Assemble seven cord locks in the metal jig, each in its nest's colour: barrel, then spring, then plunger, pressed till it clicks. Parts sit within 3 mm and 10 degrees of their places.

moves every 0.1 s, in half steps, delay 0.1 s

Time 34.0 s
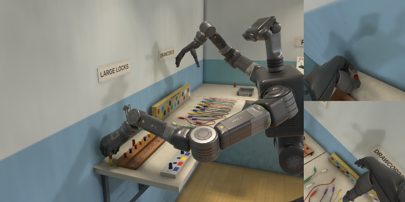C516 R546564649500600500404500528096t515488623i521606624m504606625r487607622l472604602e621561680 L447636530485591539593500536014t515474624i515432626m507457574r490460566l479461559e537600467

L501498499
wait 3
Lt500497500i500503500
L503500500t500495500i500505500
Lt500495500i500505500
Lt500495500i500506500
Lt500496500i501506500
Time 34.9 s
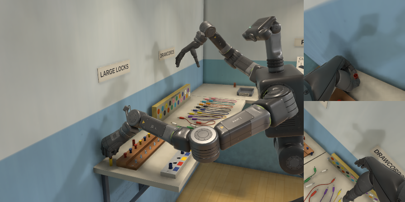C516 R546564649500600500404500528096t515488623i521606624m504606625r487607622l472604602e621562680 L447637530485591539593500536007t515470624i515437626m507457574r490460566l479461559e537601467

L501496499t500496500i501506500
L501488499t500496500i501506500
L503478497t500499499i500503499
L507464496500502500500t501494498i501506497m500500499r500500499l500500499
L519454494500506500500t501490497i501510496m500500497r500500497l501500497
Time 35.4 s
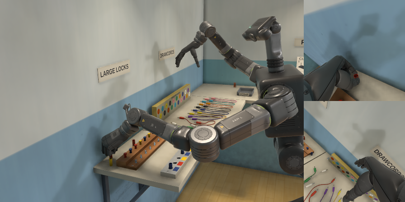C516 R546564649500600500404500528096t515488623i521606624m504606625r487607622l472604602e621562680 L447635530485591539593500536003t515467625i516442626m507457574r490460566l479461559e537600467

L544448486500516500500t501488496i502510496
L569450477500524500500m500500497r500500497
L589464470500530500500i502510497m500500497r500500497l501499497
L599476469500534500500m500500497e550486413
L603490467501536499500t501490497m500500497r500500497e559484413
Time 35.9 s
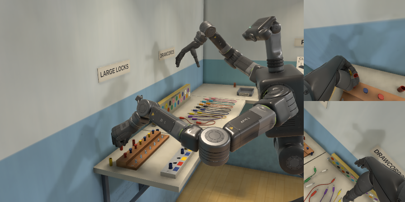C516 R546564649500600500404500528096t515488623i521606624m504606625r487607622l472604602e621561680 L462624525491591541598501519001t515465624i517443625m507457570r490460562l479460555e542597454

L606496468501536499500i501511496m500500497r500500497l500500498
L606500468501536499500
L606500468501536499500m500500497r500499497l500500498
L605500469500536497500
L605502469499536499500
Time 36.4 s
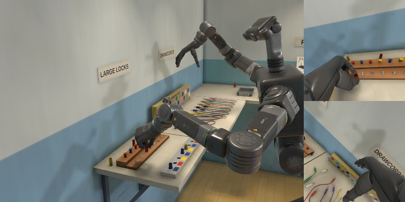C516 R546564649500600500404500528096t515488623i521606624m504606625r487607622l472604602e621561680 L489623517504591542599501488001t515465624i516443625m507456565r491460558l479460552e558592434

L600512470500536500500t502490497m500499498r499499499l500499499
L596522471501534499500
L577526478501526499500
L556528484501518499500r500498499l500499500
L530524491500510500500
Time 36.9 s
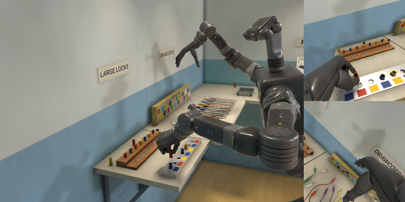C516 R546564649500600500404500528096t515488623i521606624m504606625r487607622l472604602e621561680 L512628510515591539593501463001t516466624i516443625m507455563r490459557l479459551e576583421

L511518498
L503508500499502499500
hold
hold
hold
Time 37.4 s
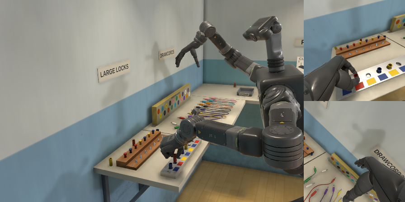C516 R546564649500600500404500528096t515488623i521606624m504606625r487607622l472604602e621561680 L514631509517591538591500459001t516466624i516443625m507455563r490457556l478458551e578582420

hold
L500500500
L501504501496500498500
L501506501
L501506501
L501508499
L503508500
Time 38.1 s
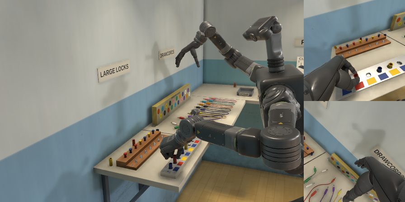C516 R546564649500600500404500528096t515488623i521606624m504606625r487607622l472604602e621561680 L514632510518591537591498459001t516466624i516443625m507455563r490457556l478458551e577583421

L503508500
L503508500
L501508499
L500508500
L501506501
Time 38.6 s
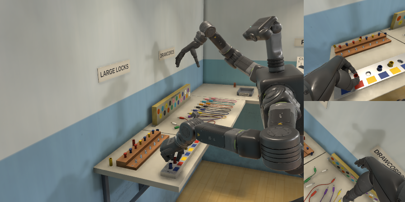C516 R546564649500600500404500528096t515488623i521606624m504606625r487607622l472604602e621561680 L514635509518591537591498459001t516466624i516443625m507455563r490457556l478458551e577583421

hold
Lt500490497
hold
hold
Lt500495499i501505499
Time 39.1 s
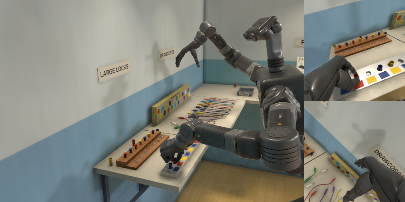C516 R546564649500600500404500528096t515488623i521606624m504606625r487607622l472604602e621561680 L514636510518591537591499459001t516466624i516443625m507455563r490457556l478458551e577584421

L501498499t501500500i500500501
Lt500501500i500499500
Lt500501500i500499500
Lt500502500i500498499
L503496500t500502500i499497500
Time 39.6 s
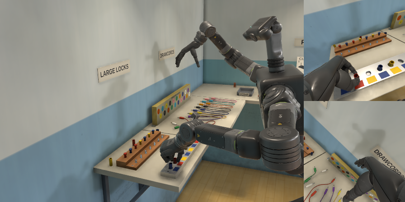C516 R546564649500600500404500528096t515488623i521606624m504606625r487607622l472604602e621561680 L514636509518591537591499459004t516468624i516442626m507455563r490457556l478458551e577583421

L503488500t500503499i499496499
L501478501t500502500i499496500m500500502r500502502l500501502
L500468500t500501500m500500504r500501504l501502503
L496460501497498500500i500498500m500503506r500503504l501502505
L479462503494492500500i500499500m499501507r500501505l500501503
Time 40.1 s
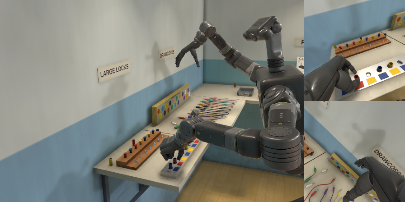C516 R546564649500600500404500528096t515488623i521606624m504606625r487607622l472604602e621561680 L514633510518591537591498460009t516471624i515437625m507456565r490458558l478459553e577583421

L459472508493486501500m499500504r500500504
L430486510487478501500m500499504r500500504l500500502e441528533
L406492513481472503500r500500502
L393496517479468503500r500500502
L390496517479466503500m500500502r500500502l500500502
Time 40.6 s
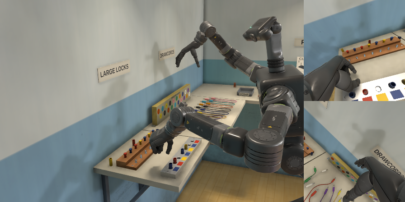C516 R546564649500600500404500528096t515488623i521606624m504606625r487607622l472604602e621562680 L500627511512594530596496473009t516471624i515436625m507457572r490460564l478461557e566588427

L392496515479466503500
L392496515479466503500
L390498517479466503500l501500501
L390498517477468505500
L393500517477468505500e438490606
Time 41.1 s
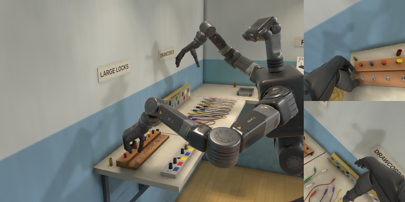C516 R546564649500600500404500528096t515488623i521606624m504606625r487607622l472604602e621562680 L472627515504599515600495503009t516471624i515436625m507457574r490460566l478461559e545594449

L402506514480470505500e445480605
L425514510484476504500e463488586
L450520505490484504500
L474522502494492503500
L492516500
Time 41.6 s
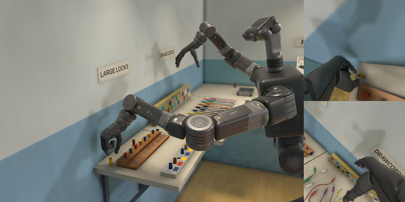C516 R546564649500600500404500528096t515488623i521606624m504606625r487607622l472604602e621562680 L450629518501600501597499526009t516471624i515436625m507457574r490460566l479461559e533591471

L500510497
hold
hold
hold
hold
hold
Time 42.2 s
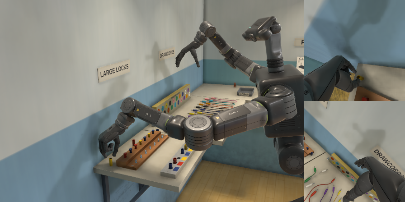C516 R546564649500600500404500528096t515488623i521606624m504606625r487607622l472604602e621562680 L448632518500600500596500527009t516471624i515436625m507457574r490460566l479461559e533592473

hold
L503506500
L503516500500502500500
L503520500500504500500
L501518499
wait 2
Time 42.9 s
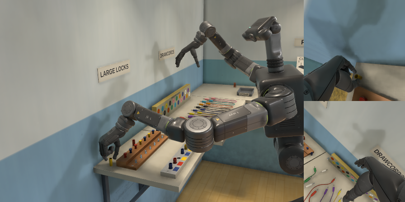C516 R546564649500600500404500528096t515488623i521606624m504606625r487607622l472604602e621562680 L448636518500600500597500525009t516471624i515436625m507457574r490460566l479461559e533594473

hold
L503498500t499498500i500502500
L503500500500502500500t499496500i500504500
Li500505500
Lt500496500i500505500
Lt500496500i500505500
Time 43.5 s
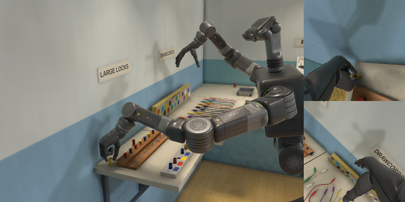C516 R546564649500600500404500528096t515488623i521606624m504606625r487607622l472604602e621562680 L448637518500600500597500524004t515467624i515439625m507457574r490460566l479461559e533595473

L501496499t500499500
L501490499t501497499i501504498r500500499
L501478499t501493498i501508497m500500497r500500497l500500498
L507462499t502489496i502510496
L516452499501504501500m500500497r500500497l501500497
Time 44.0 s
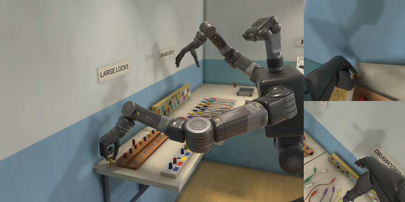C516 R546564649500600500404500528096t515488623i521606624m504606625r487607622l472604602e621562680 L448635518500600500597500524002t515467624i516442625m507457574r490460565l479461559e533594473

L541448500500510500500t501489497i502510497m500500497r500500497
L569450501500518500500m500500497r500500497l501500498
L593462501500524500500m500500497r500500497l500500498e530490426
L608478502500530500500m500500497r500500497l500500498
L615492503500530500500
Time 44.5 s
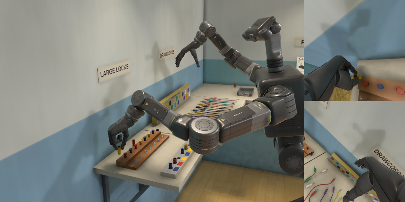C516 R546564649500600500404500528096t515488623i521606624m504606625r487607622l472604602e621562680 L461624519499600500599501514001t515465624i517443625m507457569r490460561l479461555e536591462

L615498503500530500500m500500497r500499497l500499498
L612500503500530500500
L613500505500532497500m500500497l500499498
L616500505500532497500
L615504503501532499500m500499498r499499499l500499499e543488449
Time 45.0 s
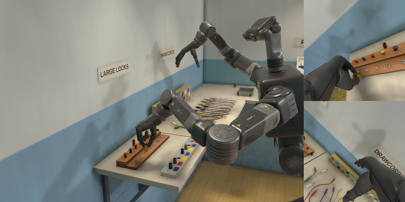C516 R546564649500600500404500528096t515488623i521606624m504606625r487607622l472604602e621562680 L489623519498600500599502487001t515465624i517443625m507456565r491459557l479459552e547592445

L612514503501530499500e543488455
L606522503501528499500
L585530503500524497500r500498499
L561530501499516499500
L534526501500508500500
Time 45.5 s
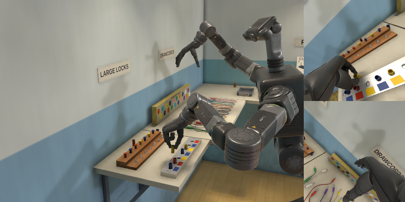C516 R546564649500600500404500528096t515488623i521606624m504606625r487607622l472604602e621562680 L515627520498600501593502463001t515465624i517443625m507455563r490458556l478458551e558590434

L513516502
L503508500501502499500
hold
hold
Lt502489496
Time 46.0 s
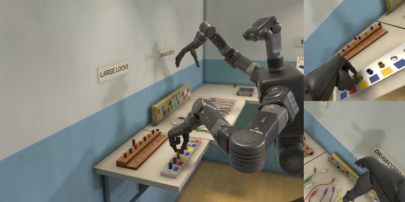C516 R546564649500600500404500528096t515488623i521606624m504606625r487607622l472604602e621562680 L519631520498600501591502459001t515465624i517443625m507455563r490457556l478458551e560591432

hold
hold
L500500500496496498500
L501504501493492495500
L501506501492492494500
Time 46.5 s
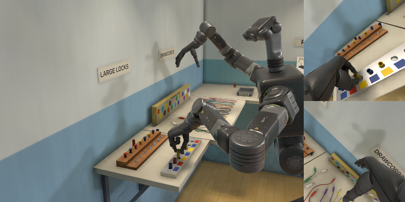C516 R546564649500600500404500528096t515488623i521606624m504606625r487607622l472604602e621562680 L519631520499600500592501460001t515465624i517442626m507455563r490457556l478458551e559591433

L503508500494496497500
L501508499497498500500
L501508499t502490497
L501508499
L503508500
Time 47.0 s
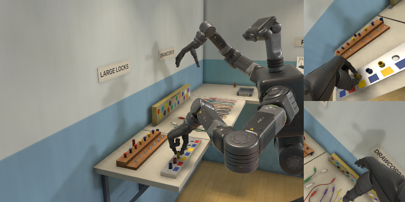C516 R546564649500600500404500528096t515488623i521606624m504606625r487607622l472604602e621562680 L519633520501600496593498464001t515465624i517442626m507455563r490457556l478458551e557593435

L503508500
L501508499
L501506499
hold
hold
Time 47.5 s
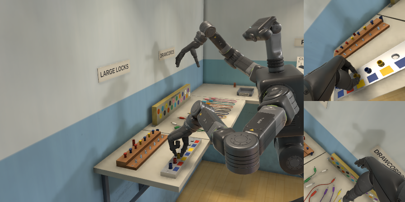C516 R546564649500600500404500528096t515488623i521606624m504606625r487607622l472604602e621562680 L519636520501600496593498463001t516465624i517442625m507455563r490457556l478458551e557593435

Lt501493498i500508497
L501498499t500497499i500503499
Lt500501500i500499500
Lt500501500i500498500
Lt500501500i500498500
Lt500502500i500497500
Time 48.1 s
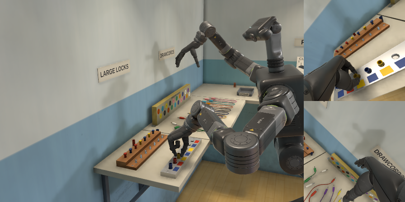C516 R546564649500600500404500528096t515488623i521606624m504606625r487607622l472604602e621562680 L519635520501600496593498463004t516467624i516441625m507455563r490457556l478458551e557593435

L503490500t500503500i500497500
L503480500i500496500m500500502r500501501l500501501
L501468501i499497500m500503504r500501502l500502504
L496462504m500501507r500502506l500501503
L481466518500496500500m500500504r500501504l501502503
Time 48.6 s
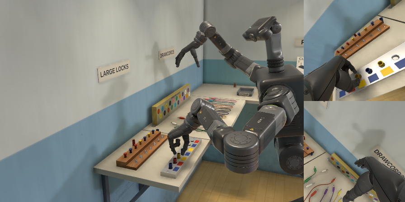C516 R546564649500600500404500528096t515488623i521606624m504606625r487607622l472604602e621562680 L519632520501600496593498464008t515470624i516436625m507456565r490458557l478460553e556592435

L463474531501492501500m500500503r500501507l501501504
L443484550501486501500m499500502r500501505e445508561
L428494561501482501500r500501503e440510577
L421498570501482501500m500500502r500500502l500500502e440512588
L419498572501482501500m500500502r500500501e445512591
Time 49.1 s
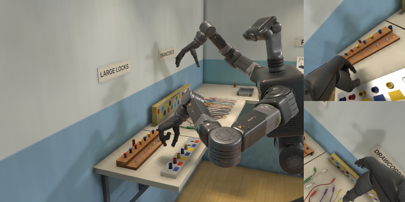C516 R546564649500600500404500528096t515488623i521606624m504606625r487607622l472604602e621561680 L508627530501600497596498472009t515470624i515436625m506457570r490460565l479461558e546593447

L418498570503482503500m500500502e451508591
L418498570503482503500m500500502e458504593
L419498569503482503500e464500593
L419496569503482503500m500499502e469494596
L421502568503482503500
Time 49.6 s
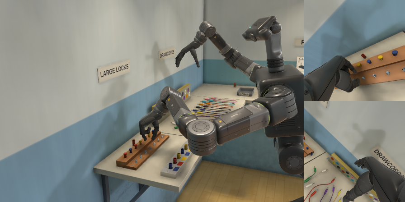C516 R546564649500600500404500528096t515488623i521606624m504606625r487607622l472604602e621561680 L487627548501600499599499487008t515470624i515435625m506458573r490460566l479461559e534595471

L427504562501482504500
L444514546501486504500
L462518530501492504500
L483520511501496501500
L496514501
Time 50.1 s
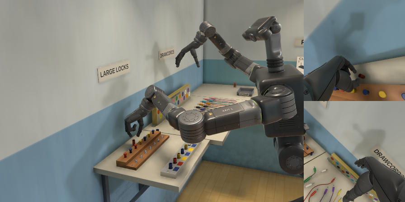C516 R546564650500600500404500528096t515488623i521606624m504606625r487607622l472604602e621561680 L471630563500600499600500500009t515470624i515435625m506457574r490460566l479461559e530594491

hold
L501502499
hold
hold
hold
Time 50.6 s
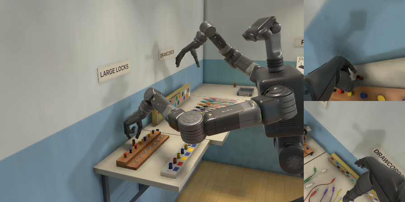C516 R546564649500600500404500528096t515488623i521606624m504606625r487607622l472604602e621561680 L470632563500600500600500501009t515470624i515435625m506457574r490460566l479461559e530595492

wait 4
L500496494
hold
hold
hold
L502508496
L502516496
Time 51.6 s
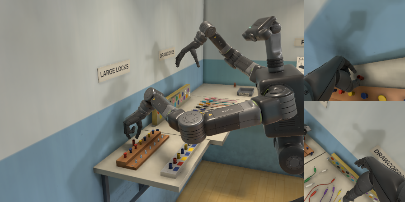C516 R546564649500600500404500528096t515488623i521606624m504606625r487607622l472604602e621562680 L470632563500600500600500501009t515470624i515435625m506457574r490460566l479461559e530595492

L500522494
L500518497
L500510497
hold
hold
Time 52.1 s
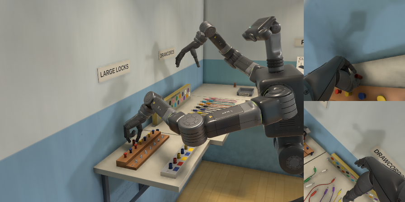C516 R546564649500600500404500528096t515488623i521606624m504606625r487607622l472604602e621562680 L470637562500600500600500501009t515470624i515435625m506457574r490460566l479461559e531598492

L503500497t500499501i500503500
Lt499497500i500505500
Lt499496500i500505500
Lt500495500i501505500
Li501505500
Lt501500500i500503500
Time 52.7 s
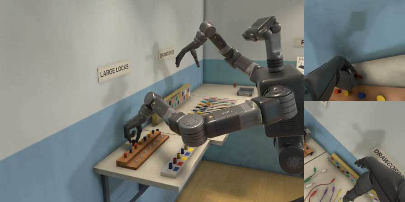C516 R546564649500600500404500528096t515488623i521606624m504606625r487607622l472604602e621562680 L470637562500600500600500501003t515467624i516440626m506457574r490460566l479461559e531598491

L501490499t500496498i500505498m500500499r500500499
L501478499t501491497i501508497m500500497r500500497l501499498
L504462499t501488496i502510496e496478498
L511450498500502500500m500500497r500500497l501499497
L533446497500506500500t501489497i502510497m500500497r500500497
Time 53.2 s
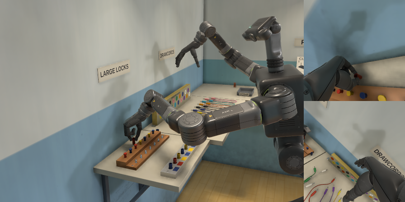C516 R546564649500600500404500528096t515488623i521606624m504606625r487607622l472604602e621562680 L470633562500600500600500501001t515466624i516443625m506456572r490460564l479461558e530596491

L560450497500510500500m500500497r500500497l500500498
L586464496500516500500i501511496m500500497r500500497l500500498
L602476496500518500500
L611490496500520500500m500500497r500500497l500499498e506506462
L613496496500520500500e507506466
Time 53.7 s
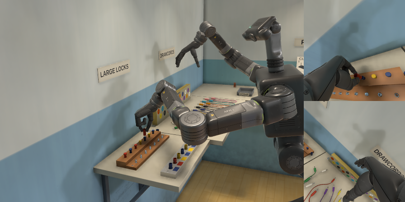C516 R546564649500600500404500528096t515488623i521606624m504606625r487607622l472604602e621561680 L486623562499600500600501491001t515466624i516443625m507456568r490460560l479460555e530594484

L613500496500520500500m500500497r500499498l500499498e507508475
L615500498501520499500e506510483
L615502498500520497500i502510497m500499497r499499499l500499498
L612504497499520499500
L612514497500520500500r499499499
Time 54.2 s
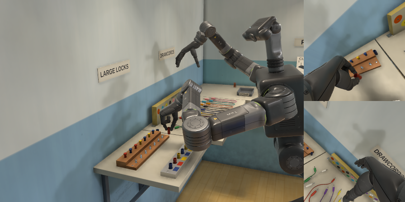C516 R546564649500600500404500528096t515488623i521606624m504606625r487607622l472604602e621562680 L515623561498600501596502473001t515466624i516443625m507456564r490459557l478459552e532596478

L608524499500518500500
L588530498500514497500
L561530498500510497500e504518507
L531524498500506500500t501492498i500507498r500499499
L511516498t501495499i500504499m500500501r500499500l500500501
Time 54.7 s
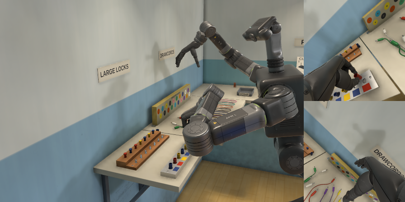C516 R546564649500600500404500528096t515488623i521606624m504606625r487607622l472604602e621562680 L538628561498600501592502460002t515466624i517443626m507455563r490458556l478458551e533601480

L503508497m500500502r500500502l501501501
Lm500501503l501501502
Lr500501502
L501498499
hold
